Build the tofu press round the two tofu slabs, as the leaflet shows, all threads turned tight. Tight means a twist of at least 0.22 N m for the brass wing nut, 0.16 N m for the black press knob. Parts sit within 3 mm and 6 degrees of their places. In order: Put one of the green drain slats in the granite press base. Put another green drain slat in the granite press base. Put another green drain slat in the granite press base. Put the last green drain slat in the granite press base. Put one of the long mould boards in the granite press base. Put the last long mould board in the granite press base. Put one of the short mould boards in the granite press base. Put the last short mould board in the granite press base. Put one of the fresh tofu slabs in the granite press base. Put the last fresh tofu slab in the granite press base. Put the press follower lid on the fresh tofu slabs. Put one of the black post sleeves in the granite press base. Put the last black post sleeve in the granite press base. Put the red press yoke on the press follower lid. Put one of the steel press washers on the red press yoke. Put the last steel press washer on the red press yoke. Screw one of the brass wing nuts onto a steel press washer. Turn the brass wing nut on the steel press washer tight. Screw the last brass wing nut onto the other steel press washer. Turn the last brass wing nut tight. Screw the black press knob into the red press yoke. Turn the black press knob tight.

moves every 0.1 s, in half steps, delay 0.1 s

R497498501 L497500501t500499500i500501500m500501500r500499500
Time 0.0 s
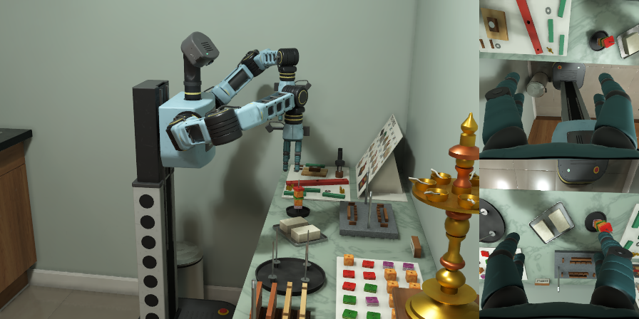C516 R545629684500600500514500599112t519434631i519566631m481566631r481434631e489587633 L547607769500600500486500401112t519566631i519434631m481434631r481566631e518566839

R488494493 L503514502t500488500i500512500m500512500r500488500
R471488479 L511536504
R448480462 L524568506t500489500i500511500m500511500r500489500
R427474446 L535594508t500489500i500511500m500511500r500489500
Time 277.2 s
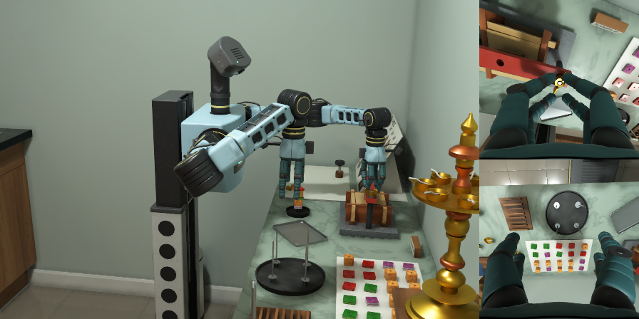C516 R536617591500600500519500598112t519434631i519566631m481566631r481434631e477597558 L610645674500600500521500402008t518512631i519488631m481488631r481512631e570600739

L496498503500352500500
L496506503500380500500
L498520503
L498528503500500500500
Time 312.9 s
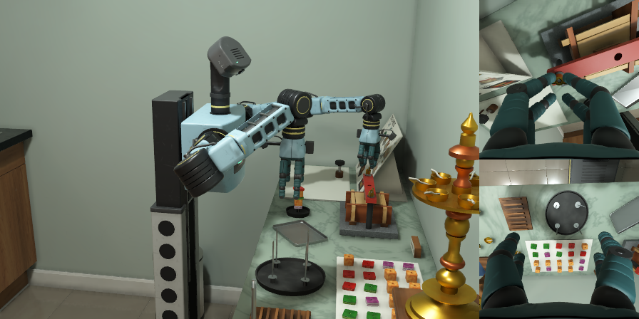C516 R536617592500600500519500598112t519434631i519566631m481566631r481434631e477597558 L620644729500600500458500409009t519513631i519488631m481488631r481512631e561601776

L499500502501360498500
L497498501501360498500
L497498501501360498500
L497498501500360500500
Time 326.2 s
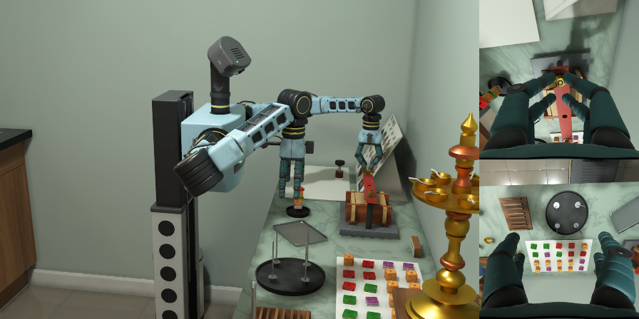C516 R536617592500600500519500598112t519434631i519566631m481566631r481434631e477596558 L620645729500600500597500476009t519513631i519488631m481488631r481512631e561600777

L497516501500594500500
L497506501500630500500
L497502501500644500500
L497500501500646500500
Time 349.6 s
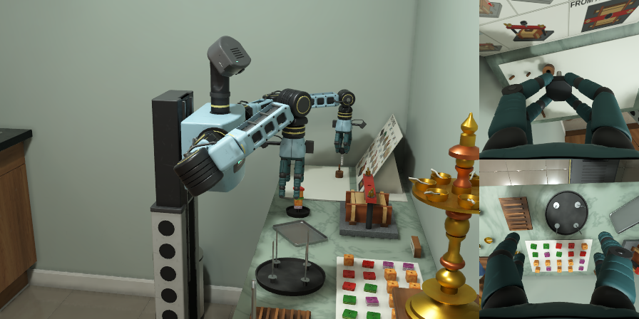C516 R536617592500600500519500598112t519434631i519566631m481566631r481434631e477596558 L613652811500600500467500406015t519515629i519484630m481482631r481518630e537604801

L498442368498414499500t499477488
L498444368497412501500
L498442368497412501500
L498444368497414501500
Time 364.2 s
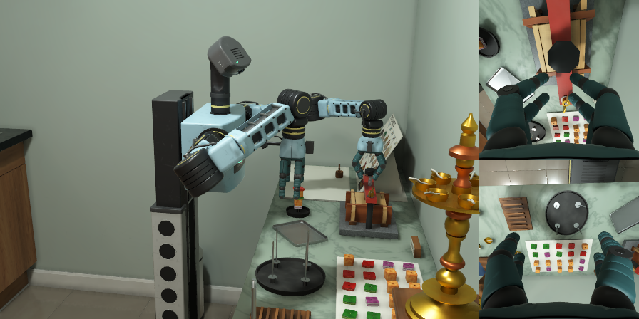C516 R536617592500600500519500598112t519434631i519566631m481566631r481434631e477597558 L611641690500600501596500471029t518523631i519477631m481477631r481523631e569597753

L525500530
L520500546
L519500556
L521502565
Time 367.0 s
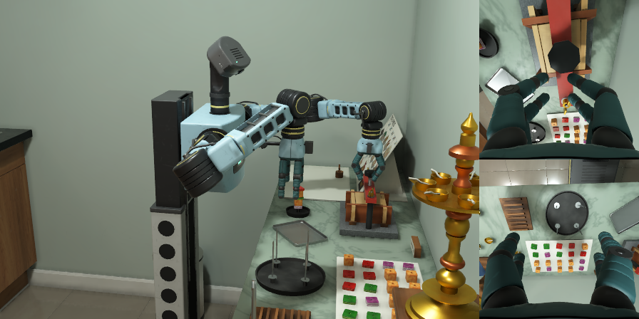C516 R536617592500600500519500598112t519434631i519566631m481566631r481434631e477597558 L611642690500600501596500471026t518519630i519477631m481477631r481523631e569598753

L524500527
L519500543
L519502556
L523502566i500507499
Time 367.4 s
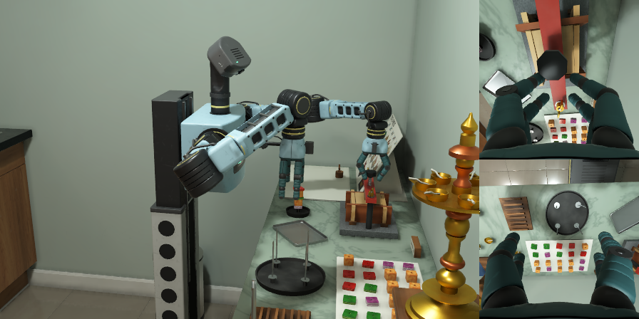C516 R536617591500600500519500598112t519434631i519566631m481566631r481434631e477597558 L615643692500600500596500471037t518523631i519470632m481477631r481523631e570599753

L523504566i500512498
L521504560i500514497
L520502559i500512497
L519504561i500503499m500510498
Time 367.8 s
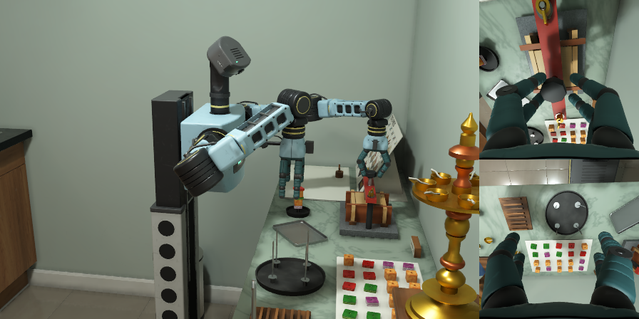C516 R536617592500600500519500598112t519434631i519566631m481566631r481434631e477596558 L618643702499600500596500471031t518523631i519476631m481467632r481523631e568599759

L514504553i500498501m500514498
L504502541m500515498
L487498527i500497501
L475496516m500501500
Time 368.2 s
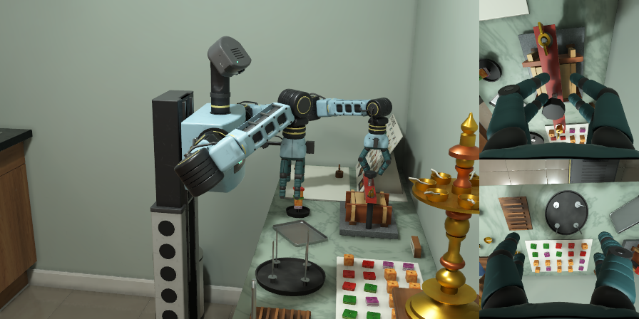C516 R536617592500600500519500598112t519434631i519566631m481566631r481434631e477596558 L621644711500600500596500471029t518523631i519478631m481477631r481523631e567600764

L469496503m500497500
L470500492m500496501
L472502475
L477502460
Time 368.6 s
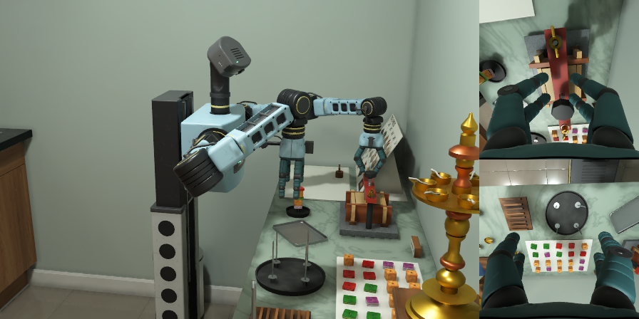C516 R536617592500600500519500598112t519434631i519566631m481566631r481434631e477597558 L617643712500600500596500471030t518523631i519477631m481478631r481523631e565600768

L479500447
L475502438r500494499
L473502437r500488499
L473502441r500484498
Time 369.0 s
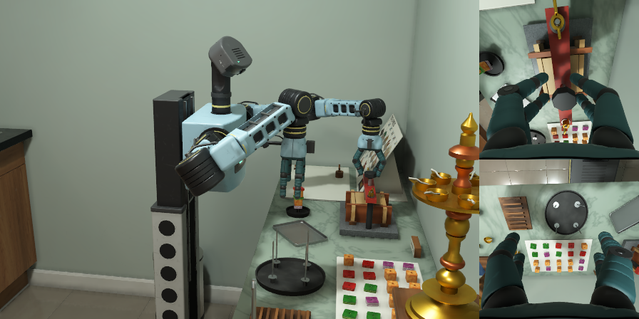C516 R536617592499600500519500598112t519434631i519566631m481566631r481434631e477597558 L614644705500600500596500472030t518523631i519477631m481477631r481535632e567600765

L476502445r500485498
L475504442t499493499r500493499
L479504447t499488498r500501500
L486502460t499485498r500504501
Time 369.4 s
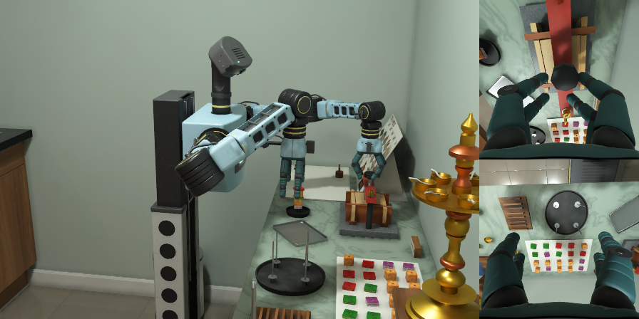C516 R536617592500600500519500598112t519434631i519566631m481566631r481434631e477597558 L611644695501600500596499471041t519534632i519477631m481477631r481519630e569600758

L496500479t500488498
Lt500497499
Lt500503501
L499500502r500501500
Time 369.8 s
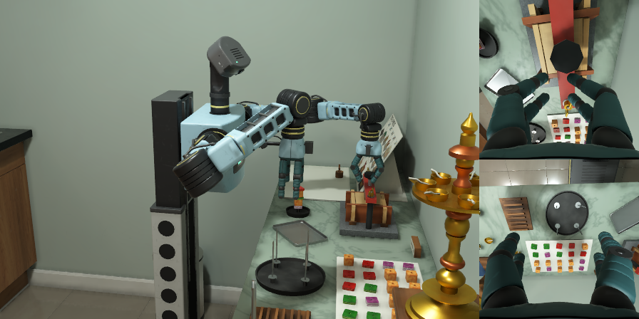C516 R536617591500600500519500598112t519434631i519566631m481566631r481434631e477597558 L610644690500600501596500471026t518519630i519477631m481476631r481523631e569600754

Lt500503501
hold
hold
hold
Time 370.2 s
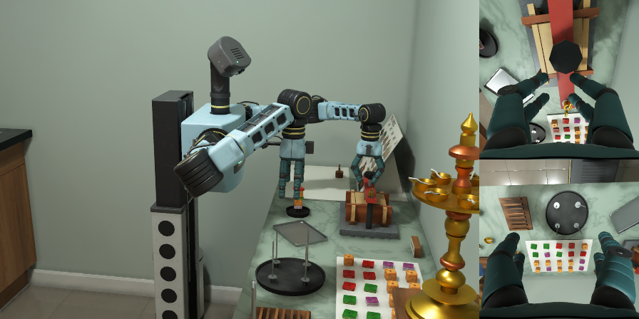C516 R536617591500600500519500598112t519434631i519566631m481566631r481434631e477597558 L610644690500600500596500471030t518523631i519477631m481477631r481524631e569600754

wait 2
L508500511
L517500523
L521500539e496496519
L520498550e494494527
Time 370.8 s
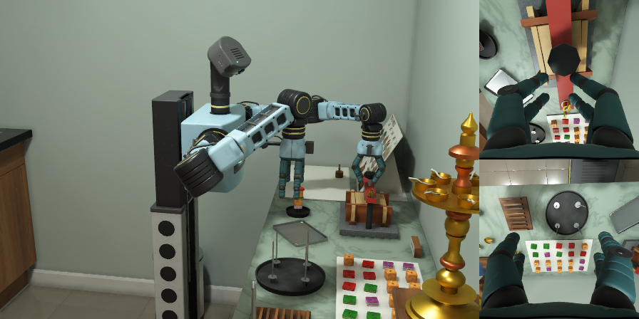C516 R536617591500600500519500598112t519434631i519566631m481566631r481434631e477597558 L611644691500600500596500471030t518523631i519477631m481477631r481524631e569600755

L516498553
L515500552500506500500
L510500540500536500500t501496499
L503500523500566500500t501496499i500504499
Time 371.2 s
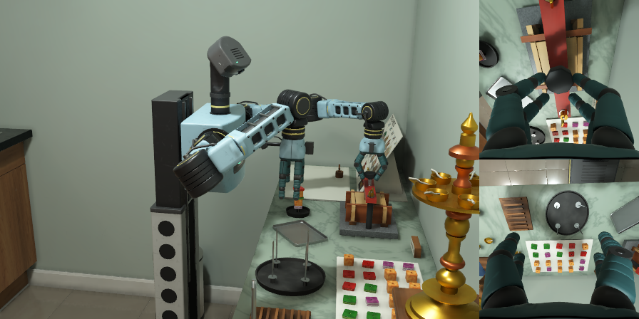C516 R536617591500600500519500598112t519434631i519566631m481566631r481434631e477597558 L615644698500600500595500470036t518526632i519474632m481476631r481524631e568599759

L499498506500562500500t500499500i500502500
L497498501500538500500i500501500
hold
hold
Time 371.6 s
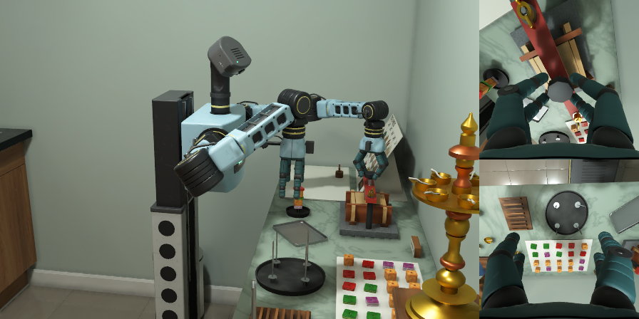C516 R536617592500600500519500598112t519434631i519566631m481566631r481434631e477597558 L615644701500600500581500442030t519523631i519477631m481476631r481524631e568599761

hold
Lt500494500i500505500m500506500r500494500
hold
Lt500494500i500505500m500506500r500499500
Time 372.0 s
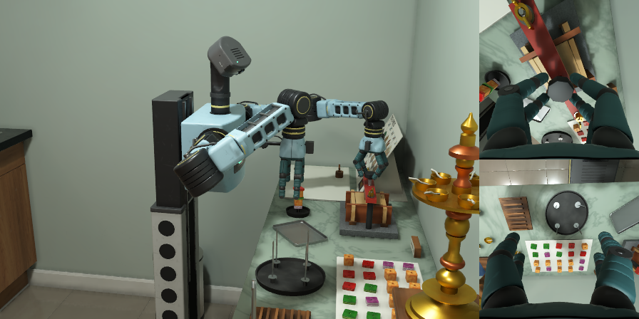C516 R536617592500600500519500598112t519434631i519566631m481566631r481434631e477597558 L615644701500600500580500441028t518522631i519478631m481477631r481523631e568599761

Lt500500499i500505500m500501499
Li500505500m500501499
Lt500492497i500508497m500511496r500488496
Lt500480493i500523489m500527489r500471488
Lt500471486i500535477m500539477r500459476
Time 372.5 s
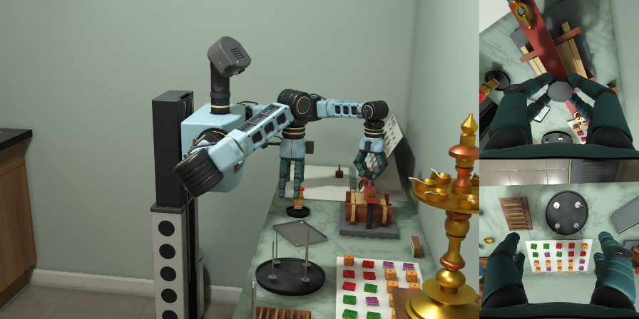C516 R536617592500600500519500598112t519434631i519566631m481566631r481434631e477597558 L615644701500600500581500441020t519520631i519483631m481481631r481522631e568599761

Li500535478r500460477
Lt499480491i500527485m500531484r500469484
Lt499481492r500469485
Lt499480491i500529484m500532483r500467483
Lt499477489i500532481m500536479r500464480
Lt499479491i500529484m500532483r500467483
Lt499481491i500528485m500531484r500469484
L497498501501522498500t499480491i500529484m500532483r500467483
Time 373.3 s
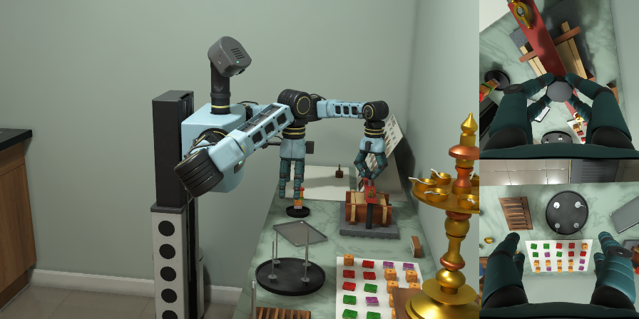C516 R536617591500600500519500598112t519434631i519566631m481566631r481434631e477597558 L615644701499600500581500441014t519516630i519485630m481483631r481519631e568600761

L497498501501560498500t499477489i500532480m500536479r500464479
L496498503500596500500t499478489i500531481m500535480r500465480
L496496503500614500500t499481491i500527485m500530484r500469484
L496496503500622500500t499478490i500531482m500534481r500465481
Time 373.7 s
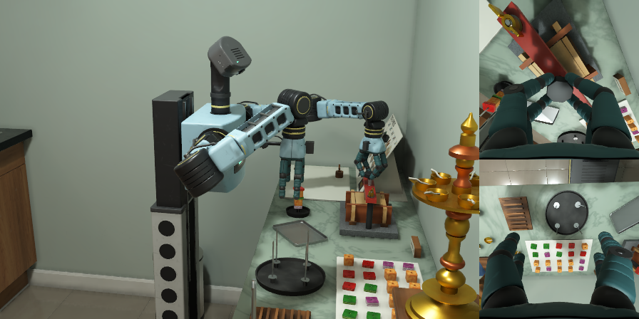C516 R536617592500600500519500598112t519434631i519566631m481566631r481434631e477597558 L615644701500600500561500421014t519516630i519485630m481483631r481519631e568600761

L496496503498622499500t499476488i500534479m500537478r500462478
L496496503498614499500t499473486i500537475m500540474r500459474
L496496503500596500500
L495496504500580500500
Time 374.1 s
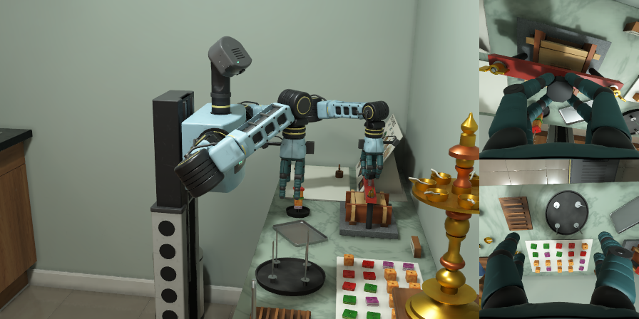C516 R536617591500600500519500598112t519434631i519566631m481566631r481434631e477597558 L616645701500600500495500400014t519516630i519485630m481483631r481519631e568600761

L495496504500570500500t499474486
L495496504500566500500
L495496504500566500500
L495494504500566500500
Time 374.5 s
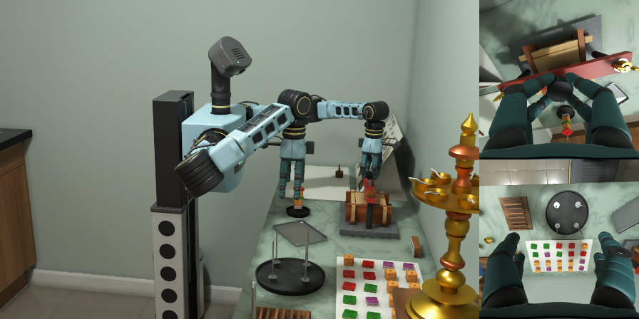C516 R536617591500600500519500598112t519434631i519566631m481566631r481434631e477597558 L616645701500600501452500412014t520515630i519485630m481483631r481519631e568600760

L495494504498566499500
L495494504498566499500
L494494506500566500500
L494494506500566500500
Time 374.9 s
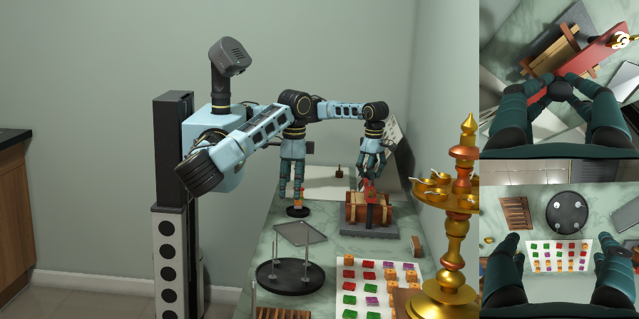C516 R536617591500600500519500598112t519434631i519566631m481566631r481434631e477597558 L616645701500600500422500437014t520515630i519485630m481483631r481519631e568601761

L494494506500566500500
L494494506499566502500
L494494506499566502500
L496494507500566500500i501537474m501540474r501459474
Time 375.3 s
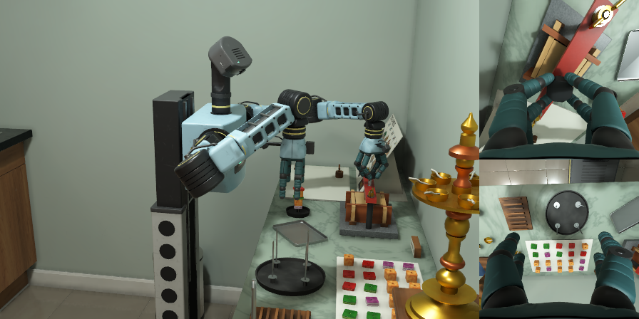C516 R536617591500600500519500598112t519434631i519566631m481566631r481434631e477597558 L616645701500600501404500472014t520515630i519485630m481483631r481519631e568601761

L496494507500566500500
L496494507500560500500
L496498503500490500500
L496498503t497475487i501538473m501539474r501460474
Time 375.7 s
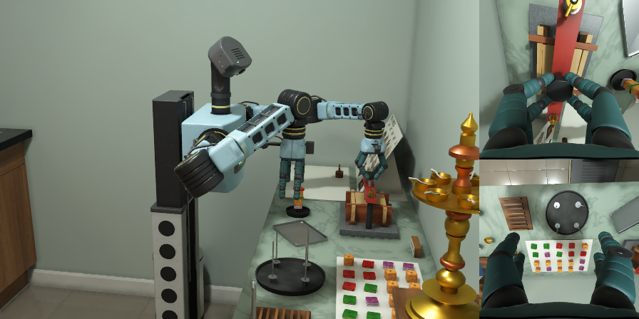C516 R536617591500600500519500598112t519434631i519566631m481566631r481434631e477597558 L616645701500600501400500509014t520515630i519485630m481484630r481519631e568601761

hold
Li501538474m501539474r501461475
Li501538474m501539474r501461475
Li501538474m501539474r501461475
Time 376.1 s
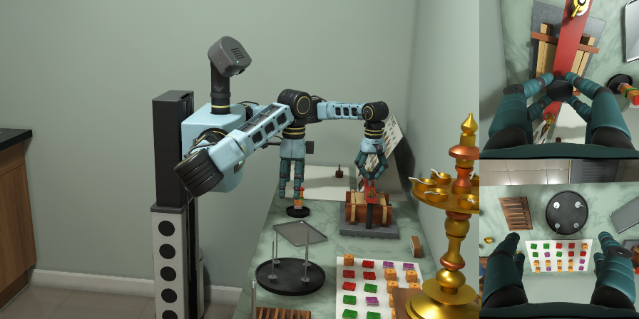C516 R536617592500600500519500598112t519434631i519566631m481566631r481434631e477597558 L616645701500600501400500497014t520515630i519485630m481484631r481518631e568601760

L496498503500506500500i501538474m501539474r501461475
L496498503500512500500i501538474m502539474r502461475
Li502538473m502539474r502461474
Li502538473m502539474r502460474
Li502539473m502539474r502460474
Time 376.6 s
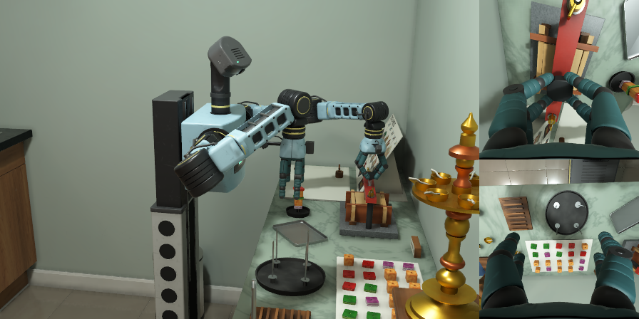C516 R536617592500600500519500598112t519434631i519566631m481566631r481434631e477597558 L616645701500600501400500502014t520514630i519485630m481484630r481518631e568601760

Li502539473m502539474r502460474
Li502538473m502539474r502460474
Lt498476487i502537475m502537476r502462476
Lt499488495i501520491m501520491r501480491
Lt500501500i500499500m500499500r500501500
L496498503t499502500i500498500m500498500r500502500
Lt499504500i500497500m500496500r500504500
Lt499508500i500494500m500494500r500506500
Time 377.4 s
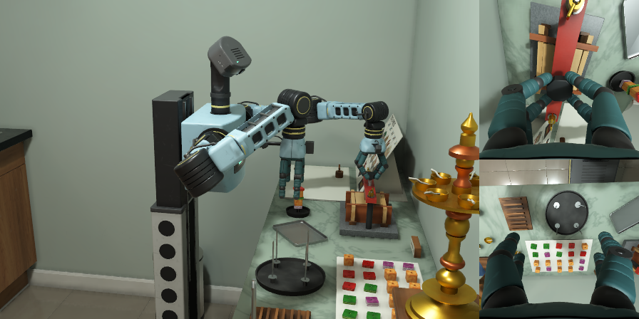C516 R536617592500600500519500598112t519434631i519566631m481566631r481434631e477597558 L615645701500600501400500502018t521516630i519482631m481481631r481520631e568601760

Lt499509501i500493500m500493500r500507500
Lt498507501i500493500r500503500
Lt499503501i500497500m500498500
L499486502t499500500r500499500
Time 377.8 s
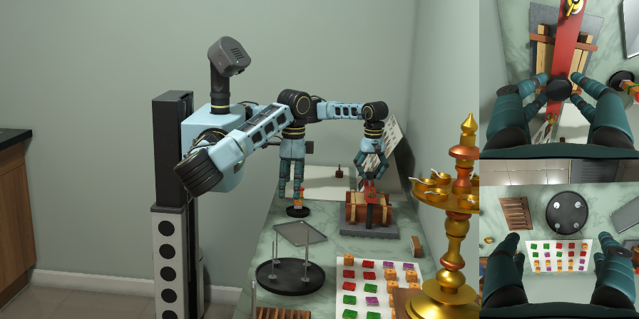C516 R536617592500600500519500598112t519434631i519566631m481566631r481434631e477597558 L615645701500600501400500502033t520525631i519475631m481475631r481526631e568601760

L497466501i500501500
L497438501r500499500
L496416503
L498404503
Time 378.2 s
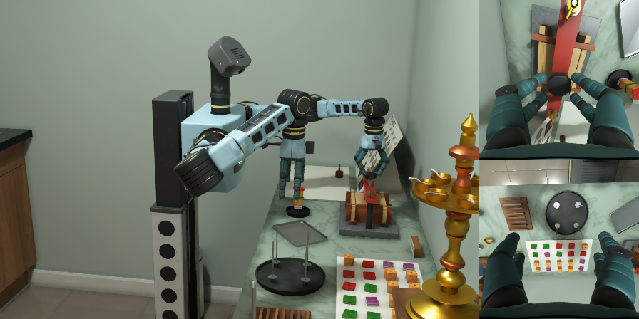C516 R536617592500600500519500598112t519434631i519566631m481566631r481434631e477597558 L615640701500600501400500502034t519525631i519475631m481474631r481526631e568599760

L498402503e495444481
L499424502e494448483
L497456501
hold
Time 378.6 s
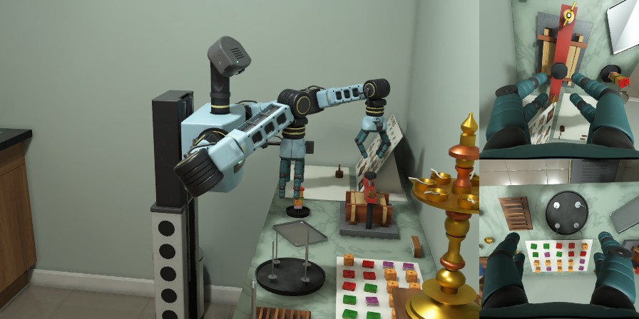C516 R536617592500600500519500598112t519434631i519566631m481566631r481434631e477596558 L615624701500600501400500502034t519525631i519475631m481474631r481525631e568591757

L498496503
hold
hold
hold
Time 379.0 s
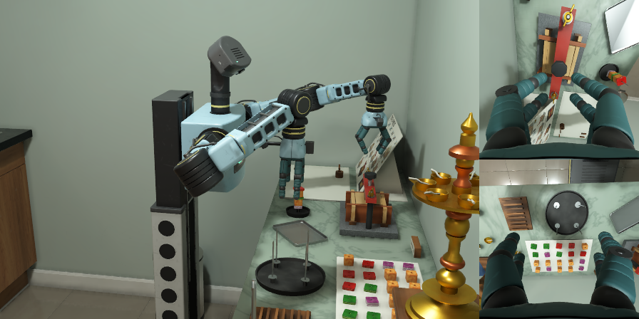C516 R536617592500600500519500598112t519434631i519566631m481566631r481434631e477596558 L615622701500600501400500502034t519525631i519475631m481474631r481525631e567589757

hold
hold
hold
hold
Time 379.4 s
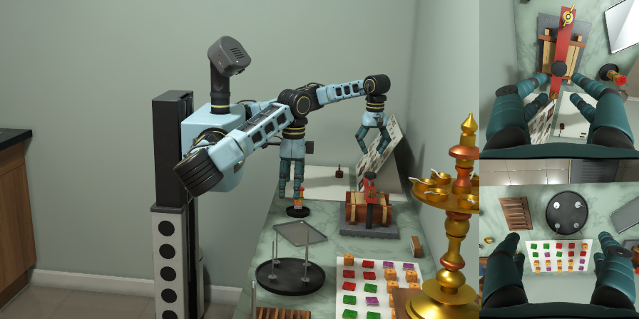C516 R536617592500600500519500598112t519434631i519566631m481566631r481434631e477596558 L615622701500600501400500502034t519525631i519475631m481474631r481525631e567589757

hold
hold
hold
hold
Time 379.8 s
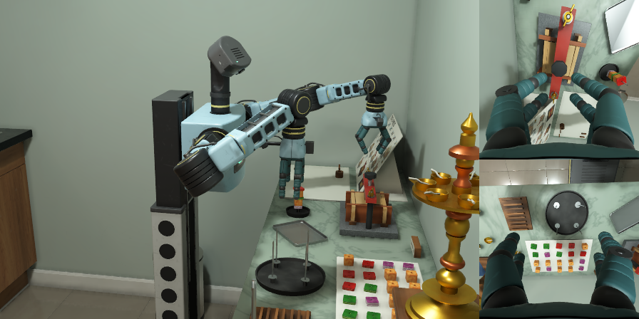C516 R536617592500600500519500598112t519434631i519566631m481566631r481434631e477596558 L615622701500600501400500502034t519525631i519475631m481474631r481525631e567589757

done
